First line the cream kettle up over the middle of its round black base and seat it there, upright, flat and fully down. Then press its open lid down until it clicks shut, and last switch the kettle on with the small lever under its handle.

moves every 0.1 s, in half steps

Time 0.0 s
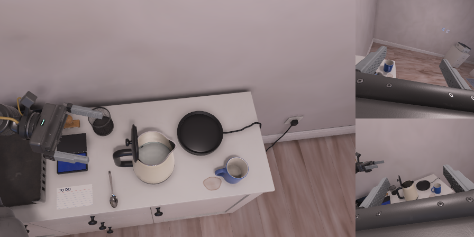C567 R504667211518507598598498482110e525695104 L458689315599507485486484402110e360740316

hold
R500496500 L500496500
R500488500e500490500 L500488500e500490500
R500478500e500478500 L500478500e500478500
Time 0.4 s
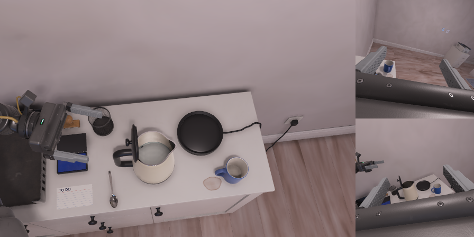C567 R504665211518507598598498482110e524694104 L458687315599507485486484402110e360739316

R499468497e500468500 L501468498e499468497
R499460497e500460500 L499458497e500460500
R501448498e498450499 L498448499e501450503
R500448500e498448499 L500448500e500450504
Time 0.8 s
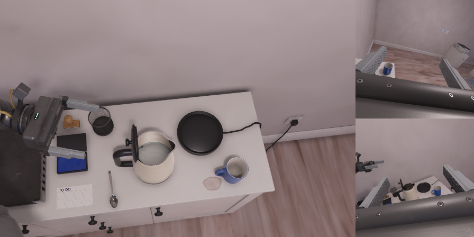C567 R504656210518507598598498482110e524686104 L458678315599507485486484402110e360730316

R500450500e500452500 L500452500e501452503
R500458500e500458500 L500458500e500458500
R500458500e500458500 L500458500e500458500
R500460500e500460500 L500458500e500460500
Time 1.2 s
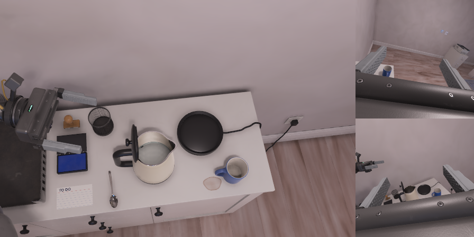C567 R504646211518507598598498482110e524676104 L458668315599507485486484402110e360721317

R498456499e500458500 L500456500e500458500
R498460499e500460500 L500460500e500460500
R500460500e500460500 L500460500e500460500
R500462500e500462500 L498462499e501462498
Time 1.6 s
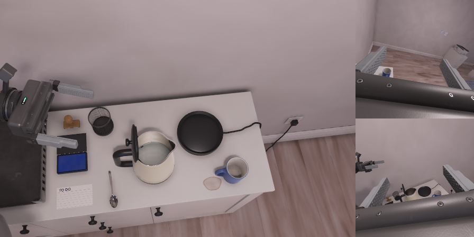C567 R504639211518507598598498482110e524668104 L458661315599507485486484402110e361712317

R501456498e500458500 L501458498e501458498
R501456498e500456500 L501456498e499456497
R500454500e500454500 L500454500e500454500
R500456500e500454500 L498454499e500456500
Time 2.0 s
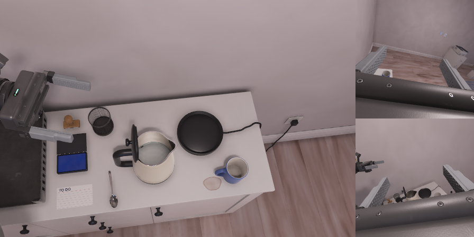C567 R504629211518507598598498482110e524658104 L458651315599507485486484402110e361703317

R500456500e500456500 L500456500e500456500
R500458500e500458500 L500456500e498456499
R500454500e500456500 L500456500e500456500
R498456499e500458500 L501458498e500458500
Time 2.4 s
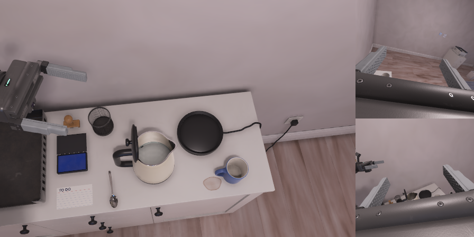C567 R504620211518507598598498482110e524649104 L458642315599507485486484402110e360694317

R499458497e500458500 L501458498e500460500
R501466498e501466498 L500466500e499464497
R500476500e503474499 L498474499e498474495
R500488500 Le498486495
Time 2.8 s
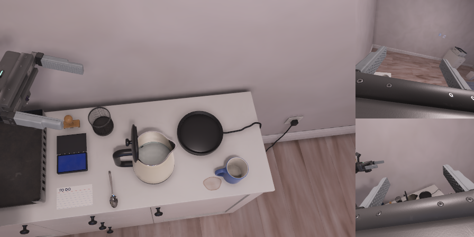C567 R504613211518507598598498482110e524642104 L458635315599507485486484402110e360687316

L500496500
hold
hold
hold
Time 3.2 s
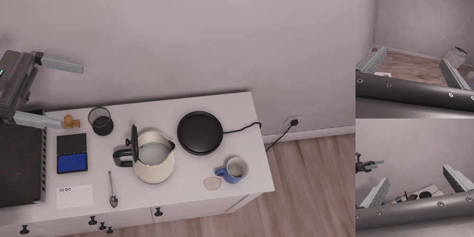C567 R504613211518507598598498482110e525641104 L458635315599507485486484402110e360686316

L503500499499500502460
L517506501500496509460
L535516505499492515460
L554530508497488525470
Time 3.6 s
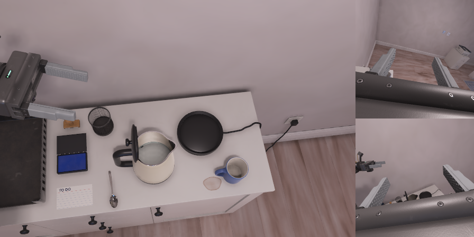C567 R504613211518507598598498482110e525641104 L462638315598514488491483402069e361682318

L569542508496486531500
L577550505495484535500
L574558502492484536500
L572568498489484537500e560422542
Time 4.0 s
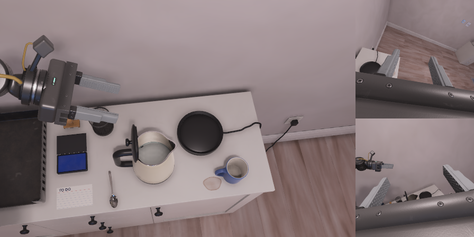C567 R504613211518507598598498482110e525641104 L478649317593538497506477403060e369667327

L571576496487484536500e563424536
Re500500500 L567586490486484533500e569436532
L562594485485484531500
L554600479485484531500
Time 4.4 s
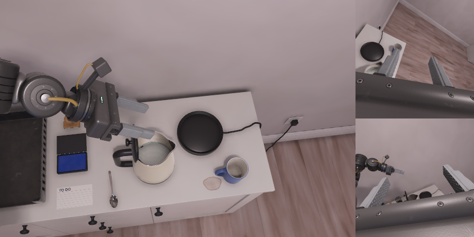C567 R504613211518507598598498482110e525641104 L491667314581559502523471407060e383655334

L549604477485484528500
L541606473484486524500
L533610472486486520500
L525608470488486516500
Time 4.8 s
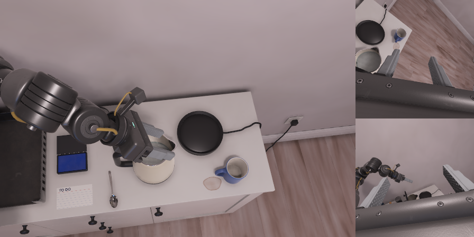C567 R504613211518507598598498482110e525641104 L500690309570571503538466414060e400653338

L520608467487486514500
L514612465487488514500
L510610465488488512500
L505610465489486508500
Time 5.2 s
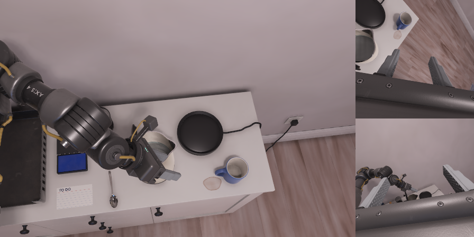C567 R504613211518507598598498482110e524641104 L503713302563578502549463421060e410656339

L500610467490486506500
L493610468493484506500
L489612468493484506500
L483610470494482504500
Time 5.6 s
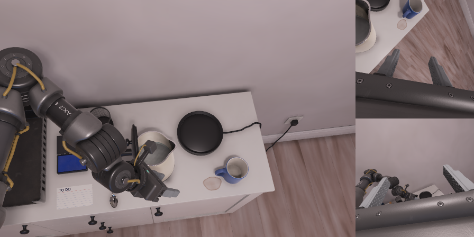C567 R504613211518507598598498482110e525641104 L502736295559580505559460430060e419663338

L479610475495478502500e529544496
L472606480498474499500e527548490
L462604487503470499500e523556489
L453598496506466501500
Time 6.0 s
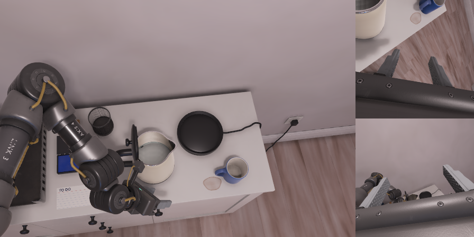C567 R504613211518507598598498482110e525641104 L495759292557581516572461443060e425673337

L449584505508464502500
L445570514510462502500
L447554519512462503500
L455538521510468502500
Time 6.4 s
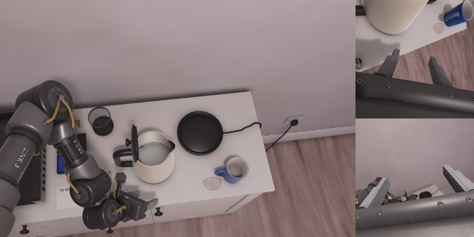C567 R504613211518507598598498482110e525641104 L484773295548580536586466461060e426686333

L464526520509474504500e479544488
L466520521509476504500e462546487
L456520528510472507500e457548484
L452518537512466508500e464544483
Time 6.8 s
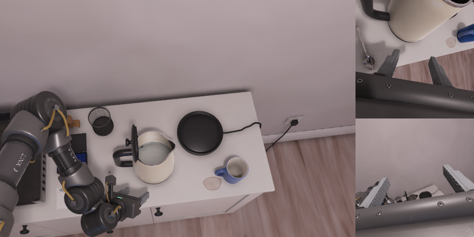C567 R504613211518507598598498482110e525641104 L476777300536579549593472477060e421695330

L442518543512464512500e462540482
L445514551511466514500e463532485
L452512555509472513500
L462512553506480510500
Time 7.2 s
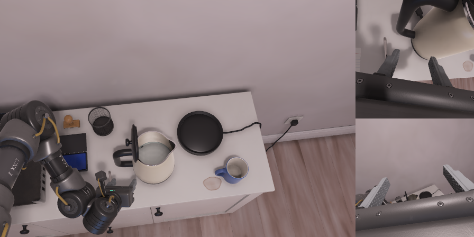C567 R504613211518507598598498482110e525641104 L465780310517578561598482497060e413702327

L478508538505488504500
hold
hold
L503498499500500500500
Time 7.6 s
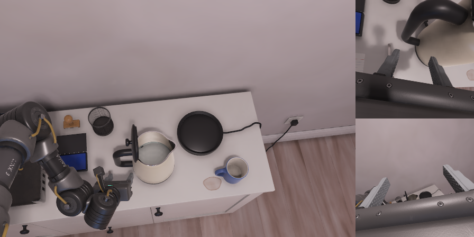C567 R504613211518507598598498482110e525641104 L463781313513577562599483500060e410703327

hold
hold
L495502515505490498500
L490504531510478494500
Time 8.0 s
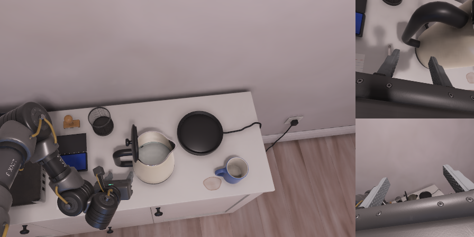C567 R504613211518507598598498482110e525641104 L462781315511576564598482504060e410703326

L488506543512472493500
L486506549515468492500
L484512557517466492500
L485518559517468492500
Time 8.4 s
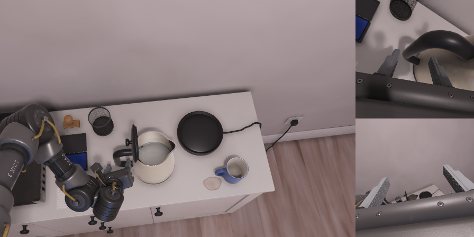C567 R504613211518507598598498482110e525641104 L459783326499568573594475524060e411704326

L487520551513476495500
L490518540508486497500
L493510523
L497504507500498500500
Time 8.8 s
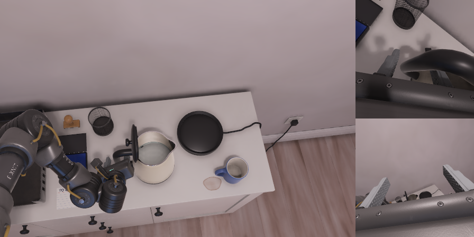C567 R504613211518507598598498482110e525641104 L457787333494565576591472531060e410708323

hold
L501500498500500500460
L500500500502500501460
L500500500500500500460
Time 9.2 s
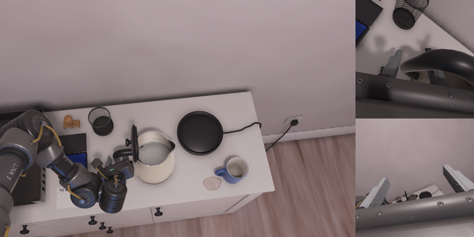C567 R504613211518507598598498482110e525641104 L458787333493564576591472532043e410708323

L500500500500500500460
L501500498500500500464
hold
L504496500
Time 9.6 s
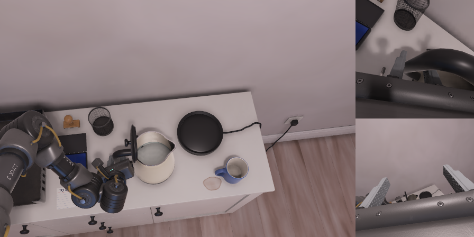C567 R504613211518507598598498482110e525641104 L457787333491564576591475532033e410709323

L504492500
L504486500
L504472500
L504456500
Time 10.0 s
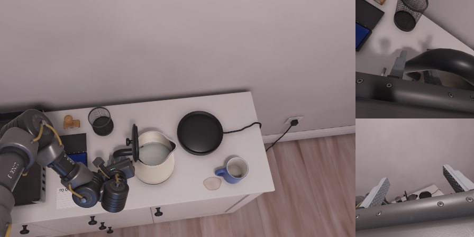C567 R505613211518507598598498482110e524641104 L457784333490565576592477532033e410709323

L504448500
L502446496e510454527
L502456496
L504470497
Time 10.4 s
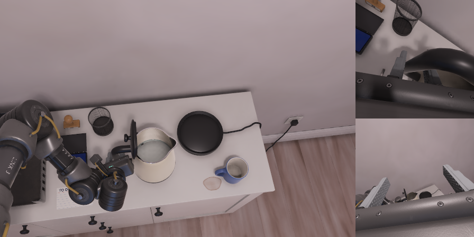C567 R504613211518507598598498482110e524641104 L457776333491565576592476532033e411702327

L503484499502500490500
hold
hold
hold
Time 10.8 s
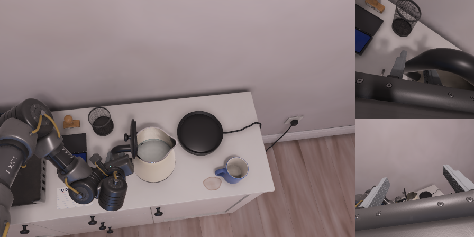C567 R504613211518507598598498482110e525641104 L457776333491564576592476532033e411701327

L503492499502500486500
hold
L507490503502498486500
L510488507
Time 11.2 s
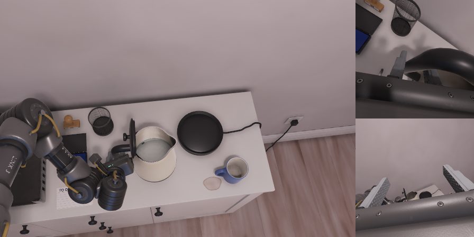C567 R504613211518507598598498482110e525641104 L458775334492564576591473532033e411701328

L515486520501496489500
L518486533502496490500
L521488545502494490500
L523490555502492490500
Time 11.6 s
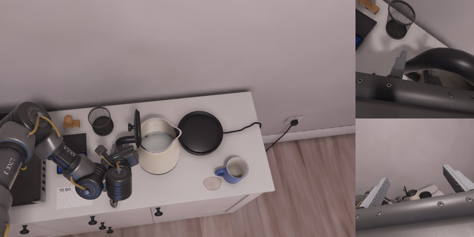C567 R504613211518507598598498482110e525641104 L461775341488565575590475536033e409704326

L523490564502492490500
L527490568504492491500
L542490566504490491500
L556492560504488491500
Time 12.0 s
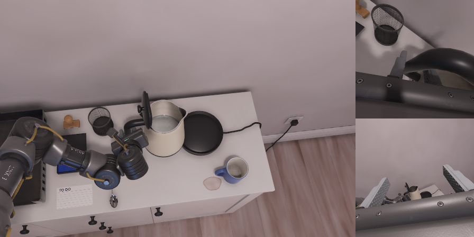C567 R504613211518507598598498482110e525641104 L467775355481565574587477543033e409713319

L576492540505488489500
L588490520503488488500
L595490501503490488500
L592492488505492489500
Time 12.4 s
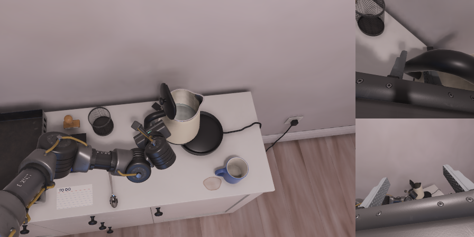C567 R505613211518507598598498482110e525641104 L484776360474565571583478551032e425721313

L586494481505494489500
L577494481506496487500
L566496482506496487500
L555496486505496489500e566502467
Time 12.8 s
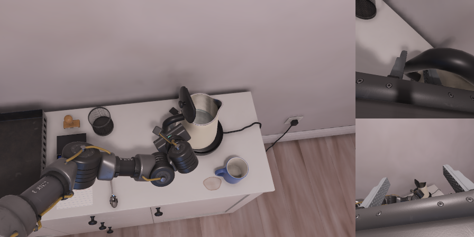C567 R505613211518507598598498482110e524641104 L498777357471565570581477554032e441722306

L537498491e551504471
L525498494505498489500e531502481
L512494497e508500497
Le500496504
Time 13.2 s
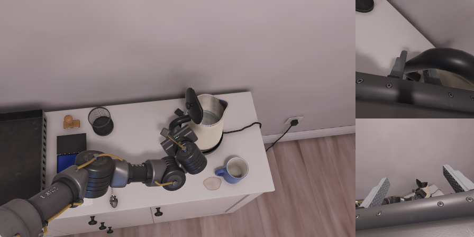C567 R505613211518507598598498482110e525641104 L502778357470565570580477555032e450723301

L502490496e494498508
Le494498508
Le494498508
L503490495505500489500e494498508
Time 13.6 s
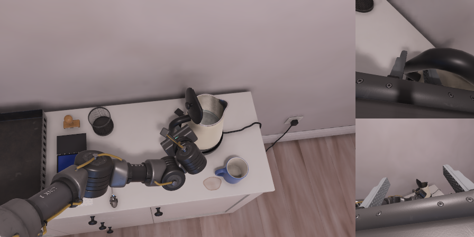C567 R504613211518507598598498482110e525641104 L502778357471565570580477555032e450723301

Le494498508
Le494498508
Le495498506
L500494500
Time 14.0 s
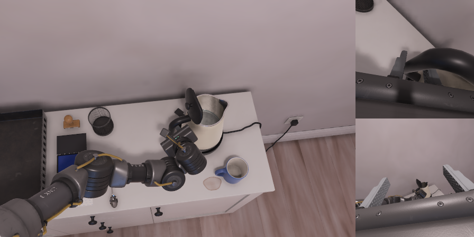C567 R504613211518507598598498482110e525641104 L502778356471565570580476555032e450723301

L499500502
L499504502
L500502500506500492500
L501500498
